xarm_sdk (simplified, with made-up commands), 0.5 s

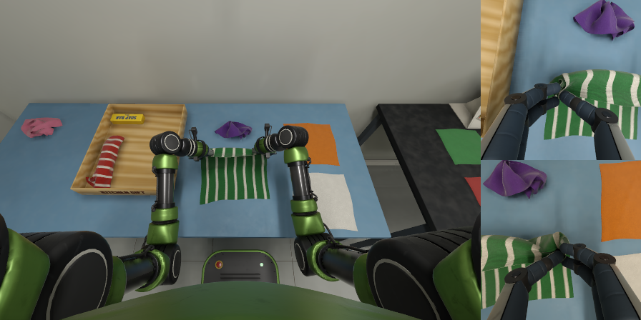R 553 -99 154, 37 -2 -93, 4 -100 4, 0, tips 0 -5 142, 12 7 145, -12 7 145. L 537 158 154, 36 -2 -93, 5 -100 3, 0, tips 0 7 143, 12 -9 145, -12 -9 145. Base. Head 0 60. Camera 99 0 880, 49 0 -87, 0 -100 0
right.set_servo_cartesian([553.4, -99.5, 153.9, 177.7, -21.5, 3.4])
right.set_gripper_position(0)
right.move_thumb(0.0, -5.0, 142.1)
right.move_index(11.5, 7.2, 144.8)
right.move_middle(-11.5, 7.0, 145.1)
left.set_servo_cartesian([536.7, 158.5, 154.0, 177.9, -21.2, 3.4])
left.set_gripper_position(0)
left.move_thumb(0.0, 6.7, 142.5)
left.move_index(11.5, -9.0, 144.9)
left.move_middle(-11.5, -8.6, 145.0)
base.move(0.0, 0.0, 0.0)
head.move(0.0, 60.3)

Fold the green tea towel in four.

right.set_servo_cartesian([594.4, -98.9, 126.0, 177.8, -19.0, 3.3])
right.move_thumb(0.0, -1.8, 140.7)
right.move_index(11.5, 3.0, 142.9)
right.move_middle(-11.5, 3.5, 143.8)
left.set_servo_cartesian([573.1, 159.7, 125.9, 178.0, -18.7, 3.3])
left.move_thumb(0.0, 3.2, 141.1)
left.move_index(11.5, -4.5, 143.0)
left.move_middle(-11.5, -4.3, 143.1)
base.move(0.1, 0.1, 0.0)
head.move(-0.1, 60.2)
